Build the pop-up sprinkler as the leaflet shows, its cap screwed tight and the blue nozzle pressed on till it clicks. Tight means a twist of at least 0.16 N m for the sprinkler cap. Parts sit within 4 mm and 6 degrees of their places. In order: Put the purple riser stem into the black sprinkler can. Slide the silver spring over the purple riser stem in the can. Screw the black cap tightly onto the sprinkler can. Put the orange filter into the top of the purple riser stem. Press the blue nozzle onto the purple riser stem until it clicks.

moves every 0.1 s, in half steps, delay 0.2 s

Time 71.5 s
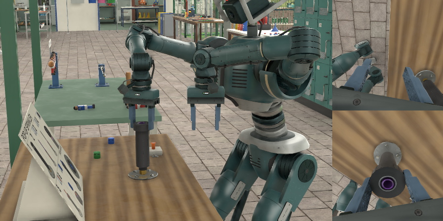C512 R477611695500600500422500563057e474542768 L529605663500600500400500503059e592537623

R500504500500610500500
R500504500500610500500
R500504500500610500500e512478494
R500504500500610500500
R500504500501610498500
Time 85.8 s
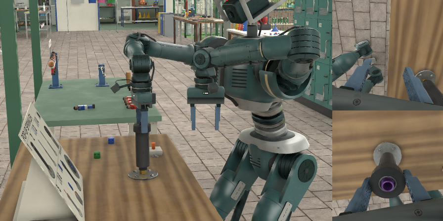C512 R477613695500600500482500598057e471549769 L529605663500600500400500503059e592537623

R500500500500608500500e505484496
R500500500500608500500
R500502500500608500500
R500502500500608500500e507482498
R500502500500608500500
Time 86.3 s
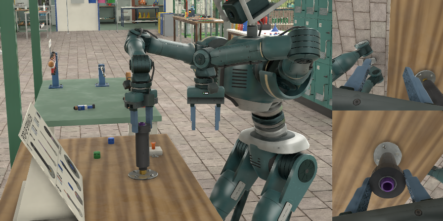C512 R477613695500600500573500569057e472546769 L529605663500600500400500503059e592537623

R502502501500606500500
R502502501501608498500
R502502501501608498500
R502502501501608498500e511478493
R502502501501608498500
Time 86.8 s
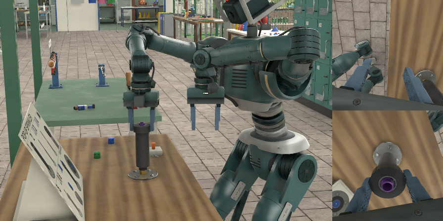C512 R477613695500600500594500466057e474541768 L529605663500600500400500503059e592537623

R502502501503608500500
R502502501503608500500
R502502501501608498500
R502502501501606498500
R502504501503606500500
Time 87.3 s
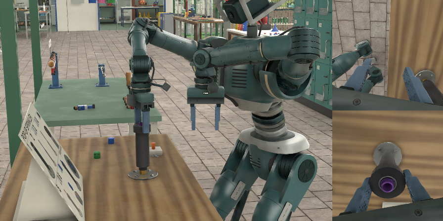C512 R477613694500600500531500405057e477536766 L529605663500600500400500503059e592537623

R502504501503608500500e520474488
R502504501503608500500
R500504503503602500500
R500504503503566500500
hold
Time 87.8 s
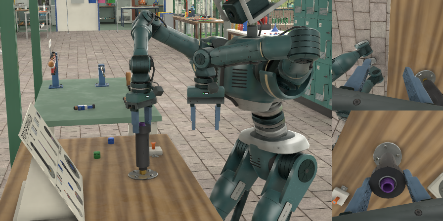C512 R477613694500600499437499422057e481529764 L529605663500600500400500503059e592537623

R500502503501510498500
R500502503501508498504
R500502503501508498513
hold
hold
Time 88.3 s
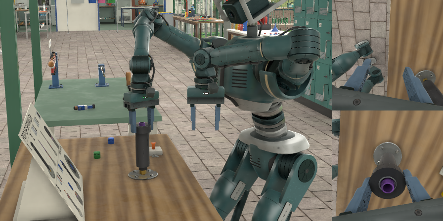C512 R477613694500600500419500441057e483528763 L529605663500600500400500503059e592537623

hold
hold
hold
R500486500
R500470500500500500468
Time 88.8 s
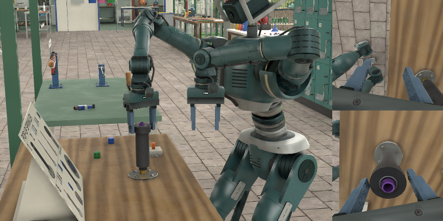C512 R477614695500600500417500444070e483528763 L529605663500600500400500503059e592537623

R500452503500498500500
R501444511500496500500
R509450537500494500500
R510468566500494500500
R509492586500492500500
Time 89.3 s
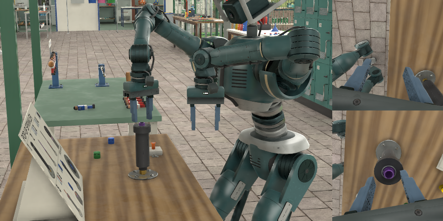C512 R478603697500600500418500442042e484524766 L529605663500600500400500503059e592537623

R509512596500490500500
R511526597500490500500
R512534595500490500500
R512540593501490498500
R510544591503490500500e481528579
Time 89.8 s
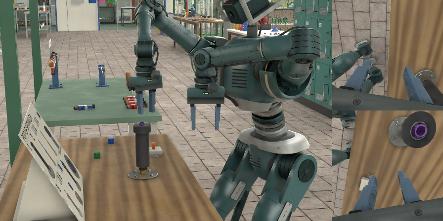C512 R480604721500600500423500436038e482518787 L529605663500600500400500503059e592537623

R510548589502492501500e470556588
R510554584500492500500e469578592
R510558581500490500500e476588590
R509562576500490500500e484594586
R507568566500492500500e492596575
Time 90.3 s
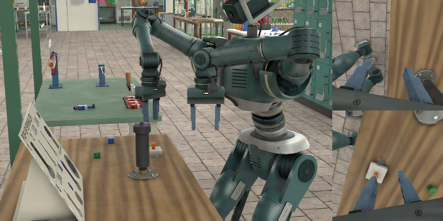C512 R483618745500600500429500429038e476529810 L529605663500600500400500503059e592537623

R505570555500492500500e499592563
R503556535500494500500e502570537
R501536516502496501500e498544519
R499518504
R500506500500500500500
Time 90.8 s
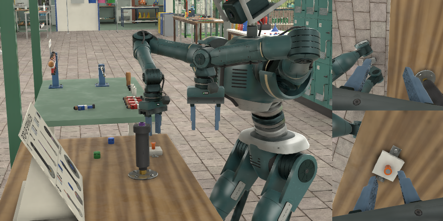C512 R485634759500600500434500424038e474553829 L529605663500600500400500503059e592537623

hold
hold
R500508500
R498518499
R498526499
R498530499
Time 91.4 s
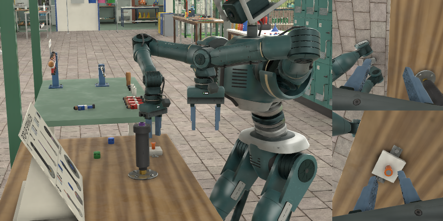C512 R485636760500600500435500424038e474556830 L529605663500600500400500503059e592537623

R498526499
R500520500
R500510500e499512504
R500504500
hold
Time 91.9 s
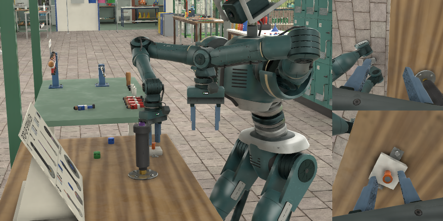C512 R485643759500600500435500424038e473559828 L529605663500600500400500503059e592537623

R500500500500500500476
hold
hold
hold
hold
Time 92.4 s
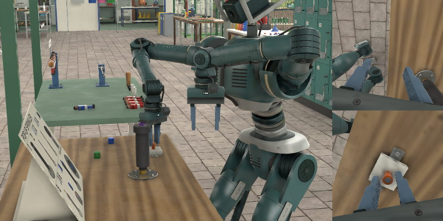C512 R485644760500600500435500424025e473560828 L529605663500600500400500503059e592537623

hold
R500500500500500500495
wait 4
R500484500
R500466497
R499442492
R498426483
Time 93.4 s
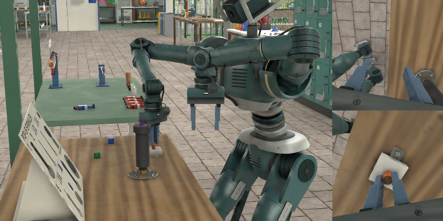C512 R485642760500600500435500424017e473560828 L529605663500600500400500503059e592537623

R495418464e495456474
R493416444
R493418431
R492424425
R490430421
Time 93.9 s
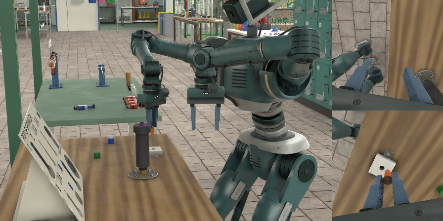C512 R484623752500600500435500424017e473550824 L529605663500600500400500503059e592537623

R491434417
R491438414
R490440411
R490444409
R490448406
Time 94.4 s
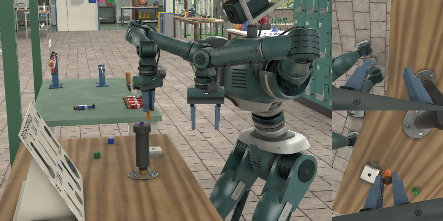C512 R481603730500600500435500424017e470540804 L529605663500600500400500503059e592537623

R488456402500500503500e518476405
R488466402e522482406
R491488414
R492510433
R492526461498500499500
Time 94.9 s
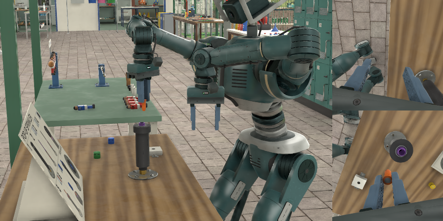C512 R479590704500600501435500424017e474534778 L529605663500600500400500503059e592537623

R497530485
R498520499
hold
hold
R500500500
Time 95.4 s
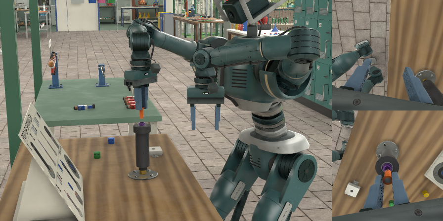C512 R477595694500600500435500424017e475537769 L529605663500600500400500503059e592537623

R500502500
R502510501
R500518503503500500500
R500524503
R500528500
R500530500
